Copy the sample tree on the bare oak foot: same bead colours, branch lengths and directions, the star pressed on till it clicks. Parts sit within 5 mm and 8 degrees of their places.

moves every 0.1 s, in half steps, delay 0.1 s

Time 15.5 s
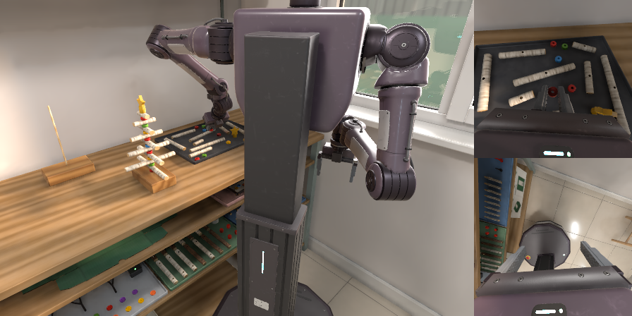C526 R593644496500600500590500457110e593591406 L466629591467575558587500550020e437524528

L437418460501476502500
L432424457502476501500
L424430453500478500500e460498420
L421436450500478500500e468504416
L420440446500478500500e471508415
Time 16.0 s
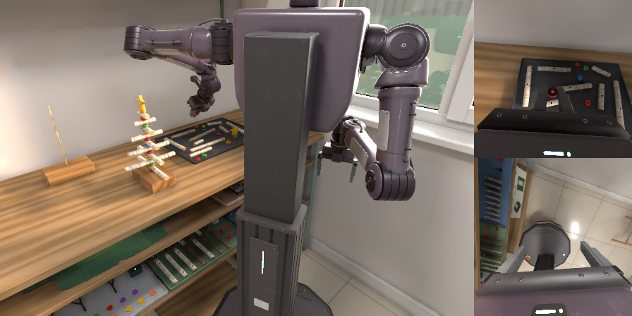C526 R593644496500600500590500457110e593592406 L446606579455574549573500568020e422523502

L420444446500478500500e480510416
L418446446501478502500e486502421
L416448447501478502500e490478428
L416452445498480501500e495460431
L416452445500480500500e499448432
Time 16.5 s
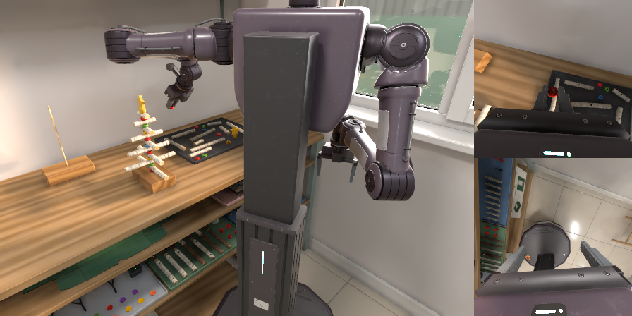C526 R593644496500600500590500457110e593591406 L425593566447574540560500580020e418522484

L416454445500480500500e507440431
L416456445501482502500e511446437
L414458446501482502500
L411460444500480500500
L411464442500480500500
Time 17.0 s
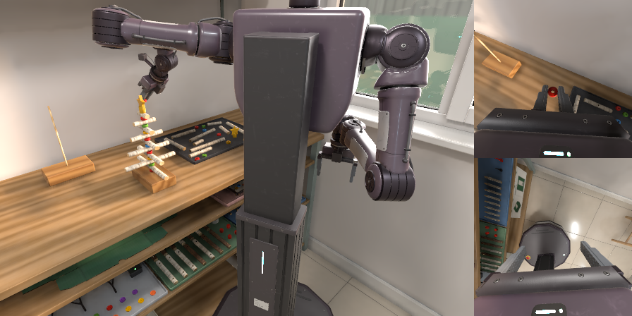C526 R593644496500600500590500457110e593592406 L399580550440574528542500591020e421508461

L413466442501482502500e516496446
L412468440501482502500e515500452
L412472440500482500500e516496460
L410474440500482500500e514494469
L411476442500482500500e510494478
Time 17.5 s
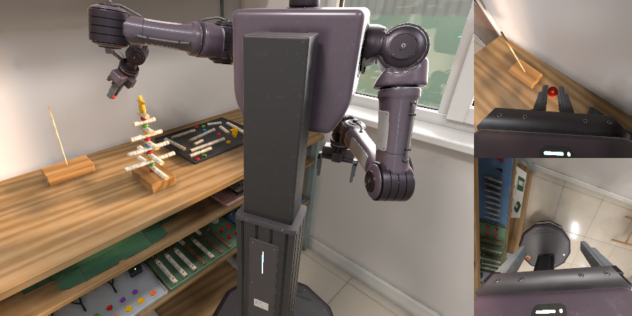C526 R593644496500600500590500457110e593592406 L374572534435574518526500597020e425506449

L409478443500482500500e508498483
L410482440501484502500e505500488
L412488440501484502500e504498493
L415492443500484500500e499502502
L424494451500488500500
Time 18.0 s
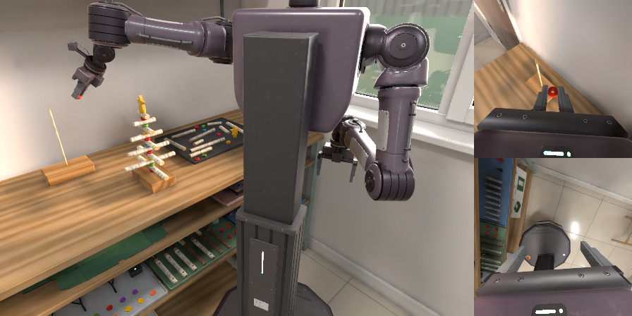C526 R593644496500600500590500457110e593591406 L349569518434574507510500599020e426506446

L441500463501492502500
L461500474
L481498485
L493498491
L499498496
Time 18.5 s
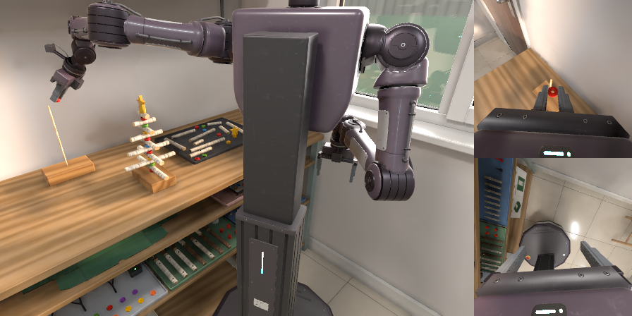C526 R593644496500600500590500457110e593591406 L339569512433574505507500600020e426506447

hold
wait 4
L504498499
hold
L502498499
hold
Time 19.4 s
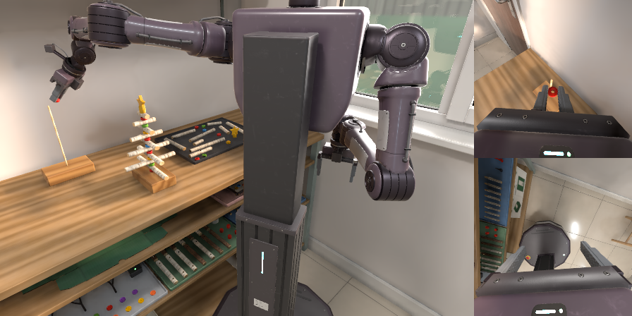C526 R593644496500600500590500457110e593591406 L339569512433574505507500600020e426506447

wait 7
L482496497
L463494496
L462498496
L472504498
L487506498500500500500
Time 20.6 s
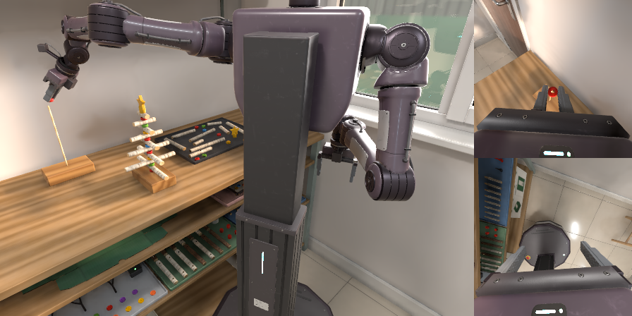C526 R593644496500600500590500457110e593591406 L332569512433574505507500600020e424506451

L499508498
L503512497
L501520498
L502536499
L502554499e493530504
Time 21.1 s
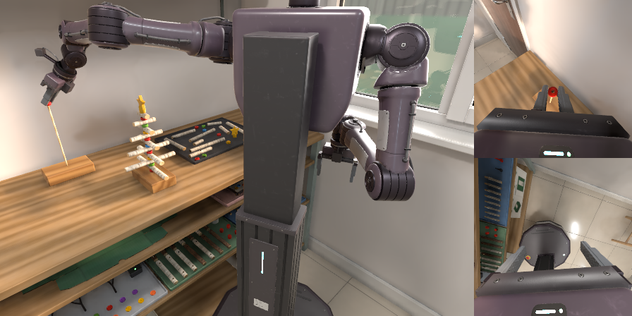C526 R593644496500600500590500457110e593591406 L330573511433574505507500600020e424507451

L502580499
L502598499
L504606499
L503606497e490548517
L504604499e491550521
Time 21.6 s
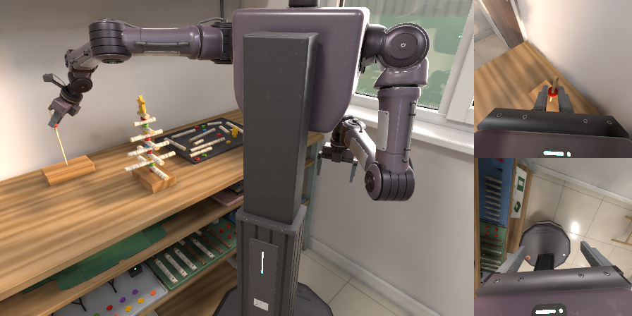C526 R593644496500600500590500457110e593591406 L330599511433574505507500600020e422519454

L503606497e493552527
L504606499e495554533
L504600499e496558538
L503574497e500548529
L504546499
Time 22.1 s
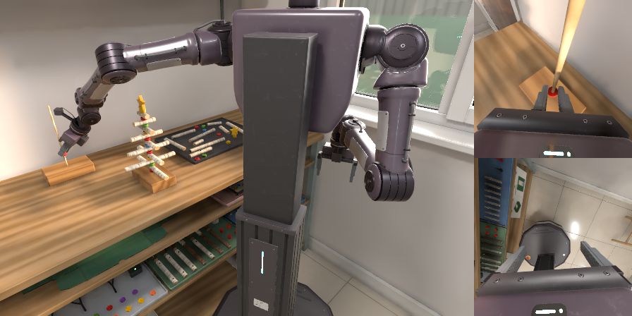C526 R593644496500600500590500457110e593591406 L330627512433574505507500600020e421533462

L503522497
L503508497
hold
L503500497
hold
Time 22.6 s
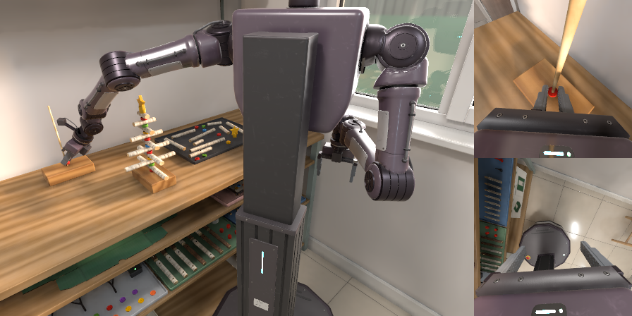C526 R593644496500600500590500457110e593591406 L330632511433574505507500600020e421536464

hold
L503498497499500498512
hold
hold
hold
L504496499
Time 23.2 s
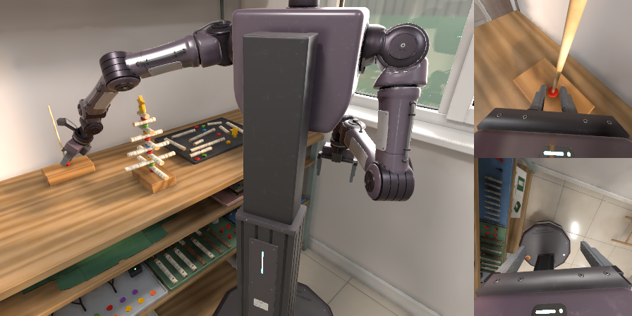C526 R593644496500600500590500457110e593591406 L331632511433575505507500600032e421536464

L518486499
L536470496
L545444498
L546422501
L554416514500506500500e502428472
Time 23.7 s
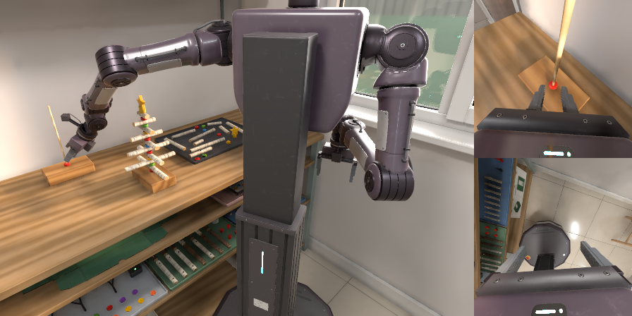C526 R593644496500600500590500457110e593591406 L338624511433574505507500600032e422527455

L565420525499512498500e502408491
L574432533498514494500e503402510
L575444537500512494500e505412519
R502500499 L564460534501510496500e505434524
L549474526499508496500e504454522
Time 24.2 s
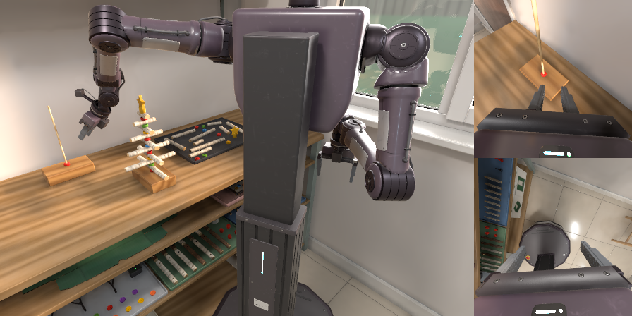C526 R593644496500600500590500457110e593591406 L356605519437576511517500599032e423503456

L532486516499506498500e502476514
L519492509499504498500
hold
hold
hold
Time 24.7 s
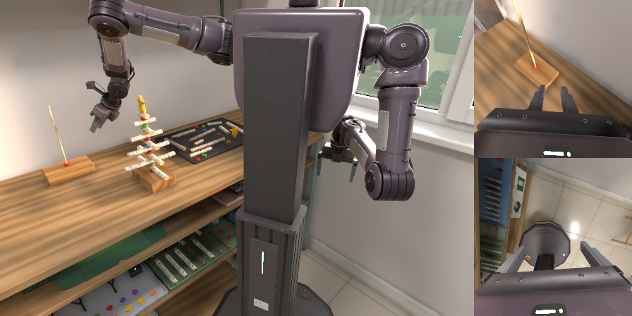C526 R593644496500600500590500457110e593591406 L362602523438578513521500598032e424499457

hold
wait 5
B501500496
B503499483
B507499465
L504498501 B510498450
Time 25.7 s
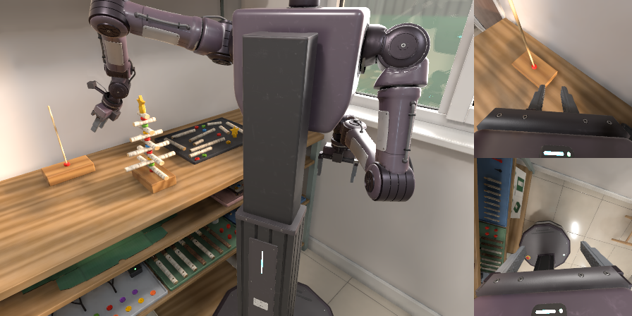C526 R595644495500600500589500454110e592591404 L365602529439578515524500597032e426499464

B513498441
B513498436
B513498438
B511497446
B508498460
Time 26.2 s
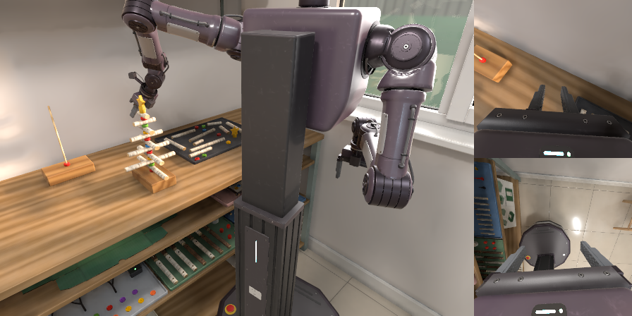C526 R611644486500600500576500435110e587591398 L395602571444578529546500589032e439500494

B504499476
hold
hold
hold
hold
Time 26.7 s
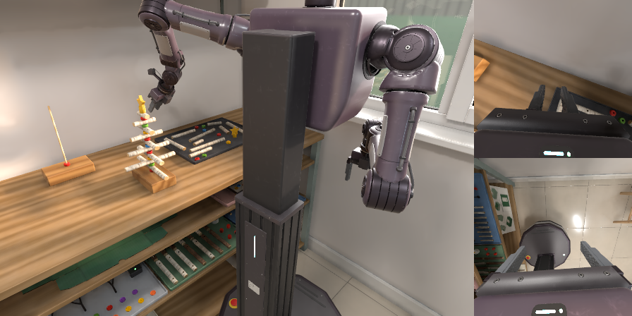C526 R614644482500600500572500431110e586591396 L404602580446578532551500586032e442500499

hold
hold
hold
hold
L521492502500504500500
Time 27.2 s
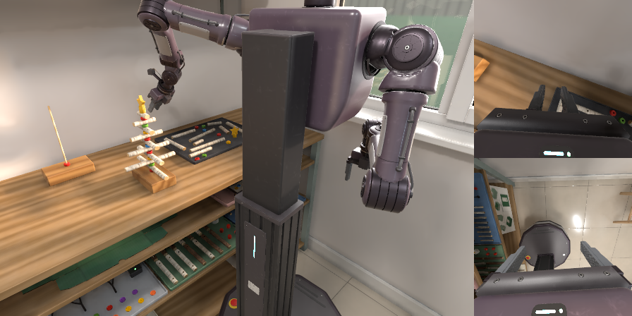C526 R615644482500600500572500431110e586591397 L404602580446578532551500586032e442500499

L546484508499506498500
L570480511499510496500
L590480516497512497500e502496506
L600482521497514497500e500502515
L605486524496514495500e500502521
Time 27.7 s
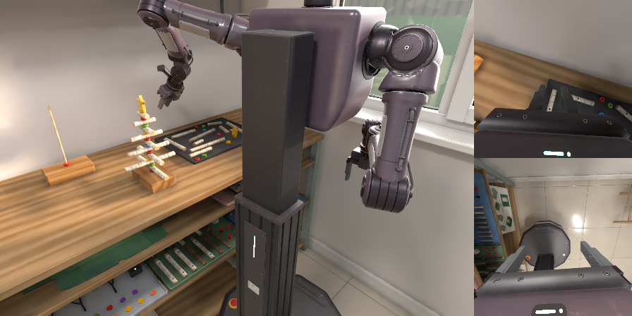C526 R615644482500600500572500431110e586591397 L421598583450579535558500582032e442498500

L604490522496514495500e501506531
L604492522497514497500e501510539
L605496524497514497500e501516548
L605500524497514497500e504520557
L603504525497514497500e508522564
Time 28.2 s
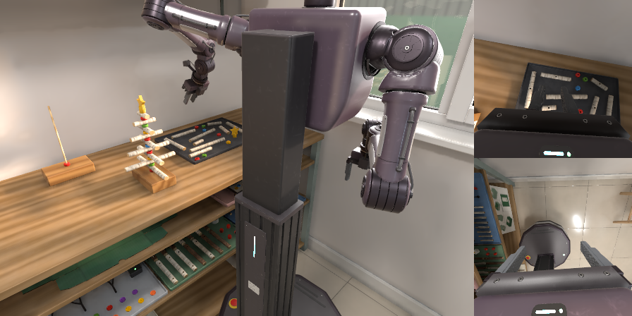C526 R615644482500600500572500431110e586592397 L450597590459582539569500573032e443501511

L603506525497514497500e512528570
L605510524497514497500
L602514523497514497500
L600522521497514497500
L600526523497514497500
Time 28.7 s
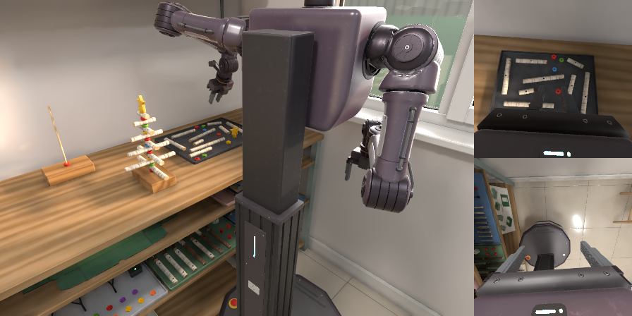C526 R615644482500600500572500431110e586591397 L475599597466584541577500564032e447507527

L596534523497512497500
L591544522497512497500
L583556520498508499500
L571566517
L557578511500502500500
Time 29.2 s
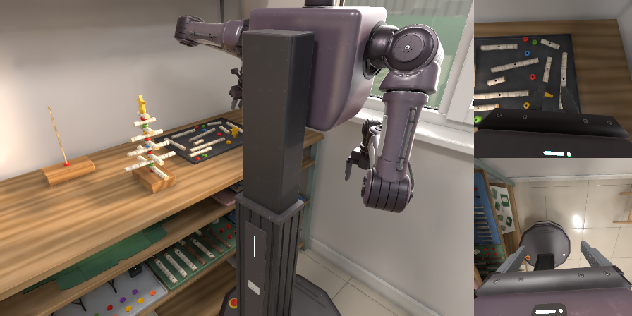C526 R615644482500600500572500431110e586591396 L503613604472587542583500555032e462521551

L540582507
L521570502
L508552500
L501532498
L499514498
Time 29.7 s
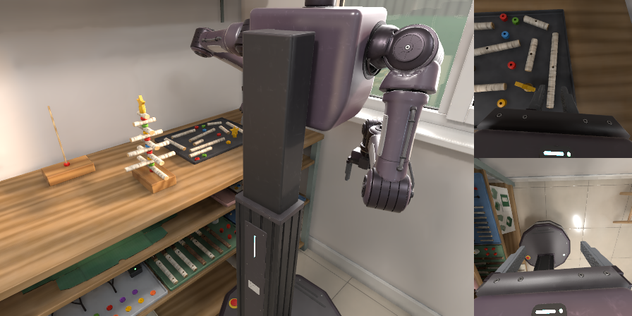C526 R615644482500600500572500431110e586591396 L511632607472587542584501555032e471529557

L501504498
L501500498
hold
hold
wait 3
L495516497500500500495
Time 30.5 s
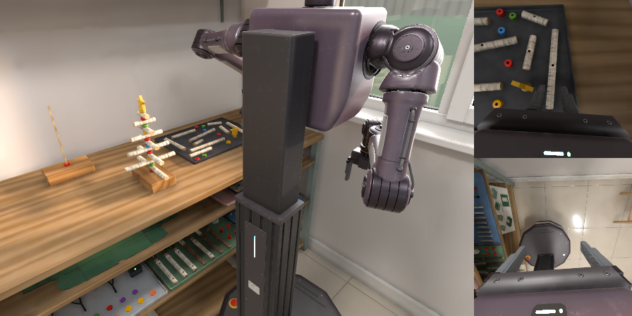C526 R615644482500600500572500431110e586591396 L511633606472587542584500555032e471530557

L493534496
L495540495
L497538497501498498500
L501526496
L501514496500500500500
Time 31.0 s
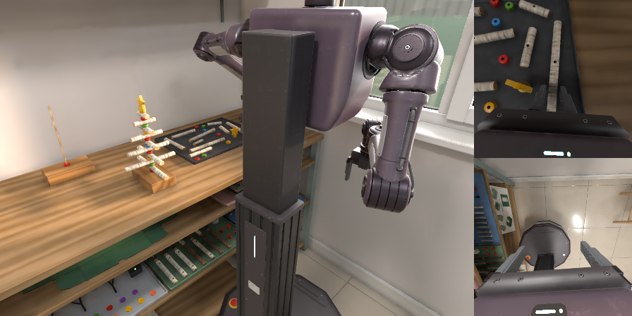C526 R615644482500600500572500431110e586591396 L510642606473587542583500555027e473533558

L501504498
hold
hold
L499498498500500500474
hold
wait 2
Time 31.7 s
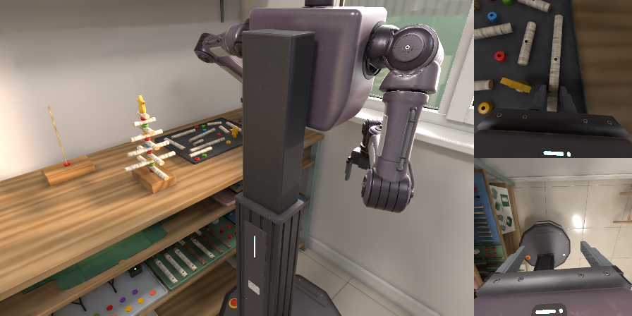C526 R615644482500600500572500431110e586591396 L510644606473587542583500555020e473534558

hold
hold
L499486498
L498464501
L488440510
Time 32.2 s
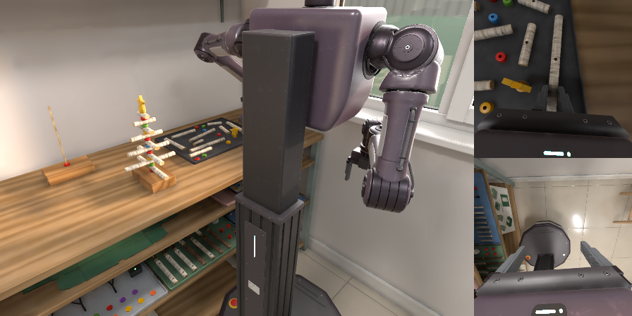C526 R615644482500600500572500431110e586591396 L510642606473587542584500555019e473533558

L469424521
L450418521
L434418509
L423424493500494500500
L417428480500484500500e450458448
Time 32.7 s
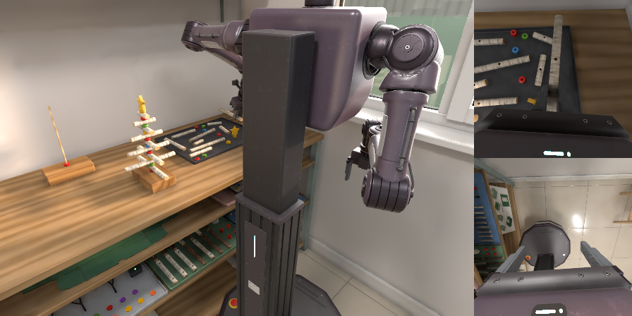C526 R615644482500600500572500431110e586591396 L495620610472587541583500556019e460519549

L413436471500476500500
L411440465501468502500
L410444461501464502500
L409448459500462500500
L409452457500462500500
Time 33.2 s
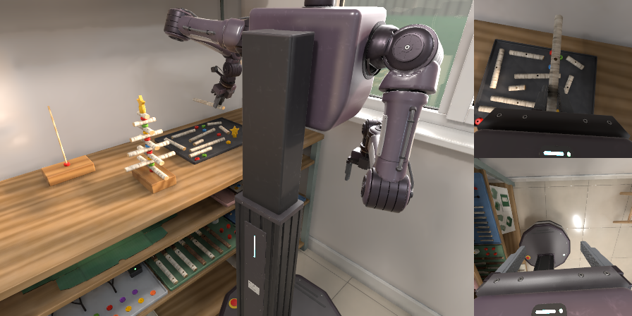C526 R615644482500600500572500431110e586591396 L471604601462587531562499578019e449510534

L410454455500462500500e483466455
L410456455500462500500e493450460
L412458454501462502500e506432471
L415460456501464502500e511434474
L418462459500464500500e514440477
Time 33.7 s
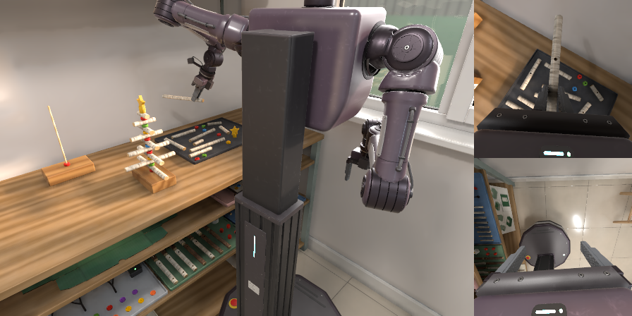C526 R615644482500600500572500431110e586591397 L446593589453587516531500595019e448495523

L425466463500468500500e513452482
L442474471500476500500e508472485
L459482480500482500500
L475488486500490500500
L487492491501496502500
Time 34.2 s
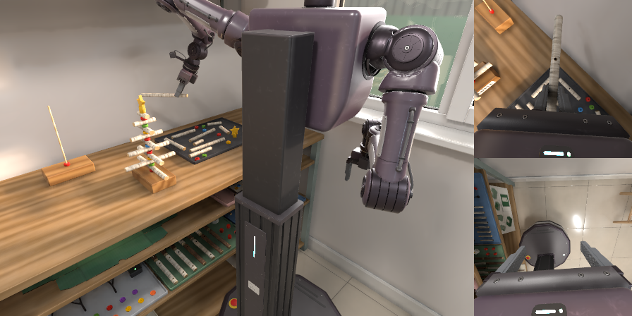C526 R615644482500600500572500431110e586592397 L432587583451587505510500600019e450487518

hold
hold
hold
hold
B500500504
B499500517
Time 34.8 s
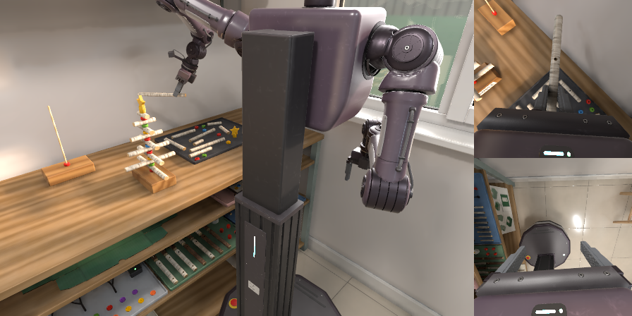C526 R615644482500600500572500431110e586592397 L431586582450587505509500600019e450487518

B498500535
B497500550
B496500560
B496500564
B497499562
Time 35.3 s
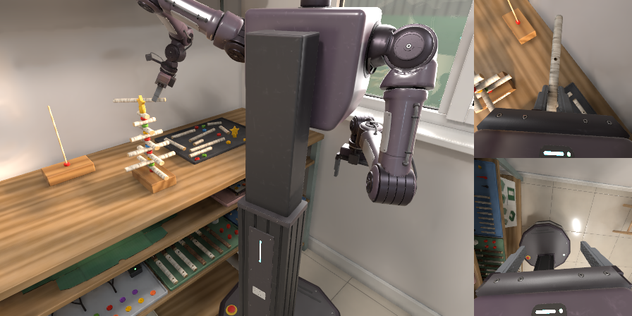C526 R605644494500600500584500446110e594591404 L406587557450587495490500600019e437487498

B497499554
B498500541
B499500524
hold
hold
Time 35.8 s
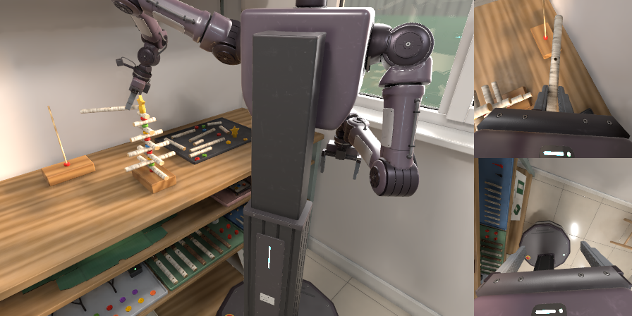C526 R598644501500600500590500457110e598592411 L392586537451587489477499597019e430487483

hold
L501498498
hold
hold
L487492483500492500500
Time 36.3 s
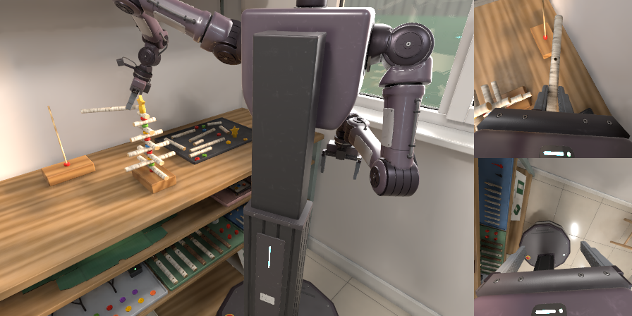C526 R598644501500600500590500457110e598592411 L392587538451587489478500597019e430487483

L470482469500484500500
L451476454500474500500
L438470443500468500500
L431468439500464500500e509482504
L427468440500464500500e511480518
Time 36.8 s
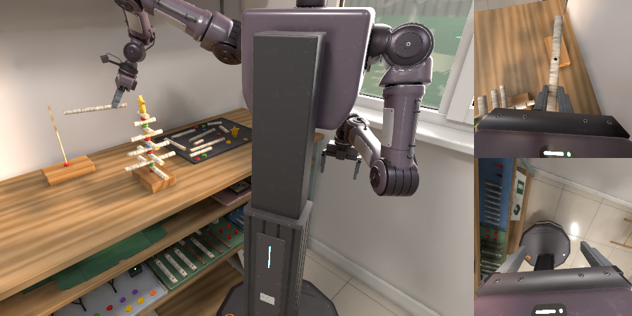C526 R598644501500600500590500457110e598592411 L378581526456587477454500589019e432484481

L424468445501464502500e509484533
L419468450501466502500e503498539
L414468462500476500500
L414472475500488500500
L424478490501494502500
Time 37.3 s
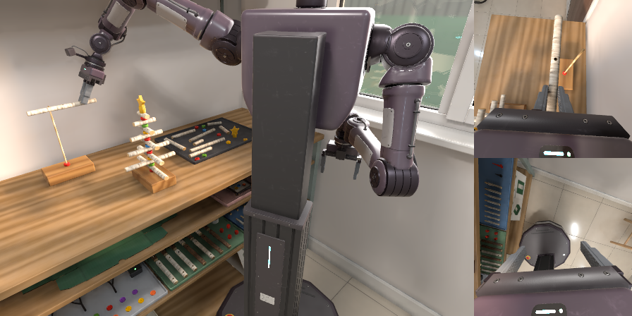C526 R598644501500600500590500457110e598592411 L355573515464587467433500574019e432485491

L444484501
L467488507
L483492507
L494496502
hold
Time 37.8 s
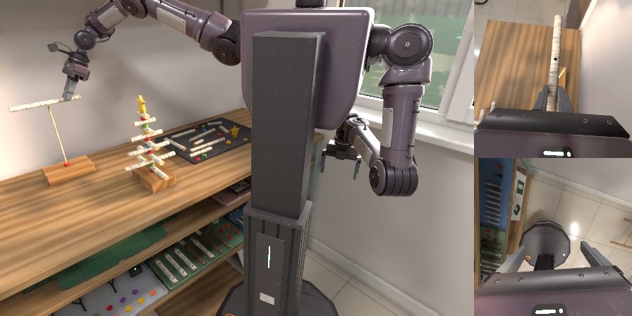C526 R598644501500600500590500457110e598592411 L346570516463587467432500573019e431490498

hold
hold
hold
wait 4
L493498512
L487498527498500501500
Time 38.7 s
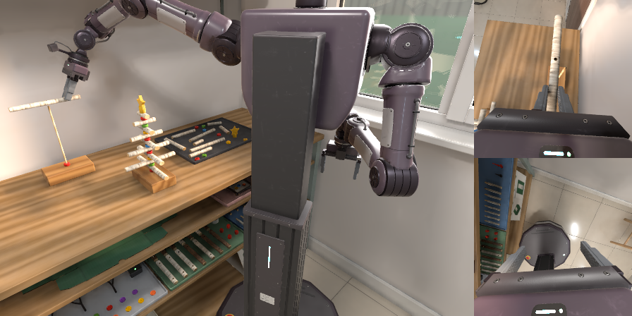C526 R598644501500600500590500457110e598592411 L346570516463587467432500573019e431491500

L487504527
L489508520
L494508508
L499508498
L503504495
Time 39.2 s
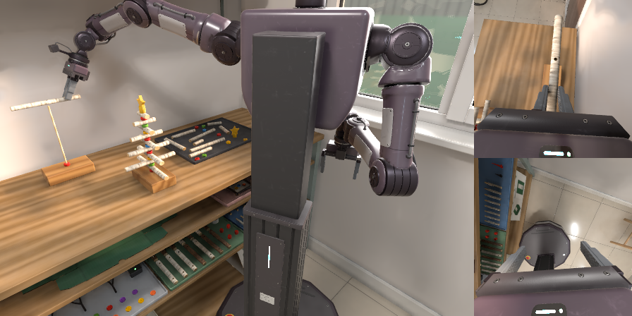C526 R598644501500600500590500457110e598592411 L343573522463586466432500573019e430497507

hold
hold
hold
L501506498
L501516496
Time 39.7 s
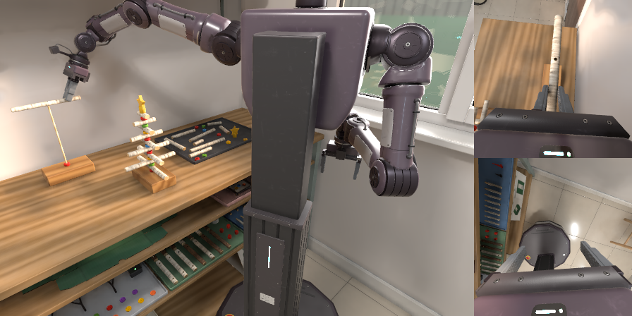C526 R598644501500600500590500457110e598592411 L343573522463586466432500573019e430497507

L501534496502500499500
L503554497
L503578497
L501592498500500500500
L501600498
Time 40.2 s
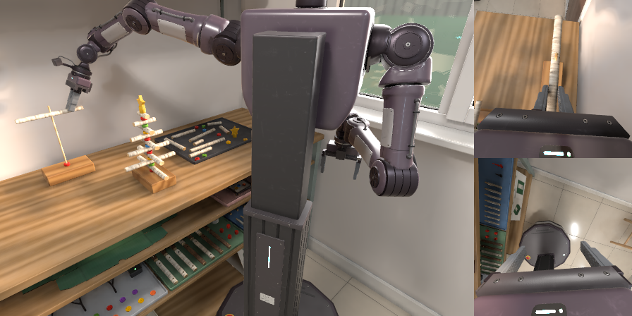C526 R598644501500600500590500457110e598592411 L343586522464587466432500573019e429503507

L501598498
L503598497
L503598497
L503598497
L501592498
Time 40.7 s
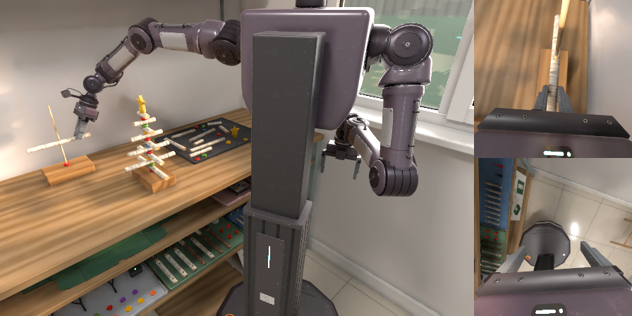C526 R598644501500600500590500457110e598592411 L343617522464587466432500573019e430523515

L501570498
L503544497
L503522497
L503508497
hold
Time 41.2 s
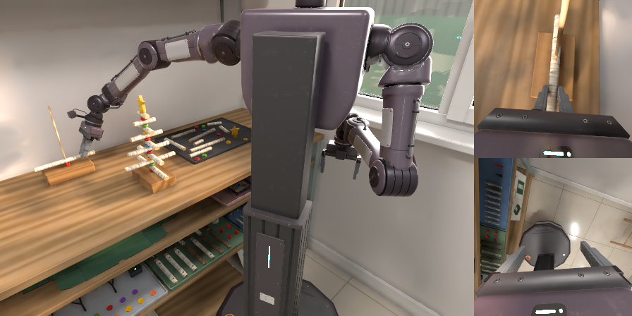C526 R598644501500600500590500457110e598592411 L343632522464587466432500573019e432534517

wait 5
L503496497
hold
hold
L504496499500500500512
hold
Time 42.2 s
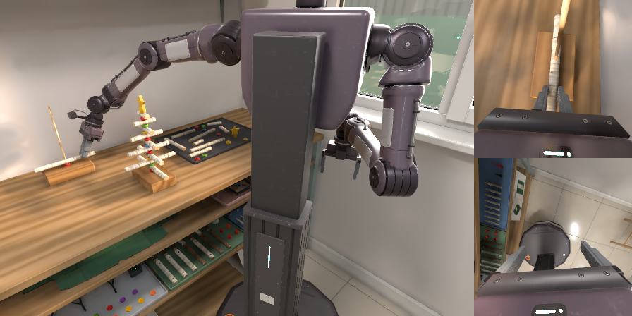C526 R598644501500600500590500457110e598592411 L343632522464587466432500573019e432533517

hold
hold
L504496499
L513484509
L527470523
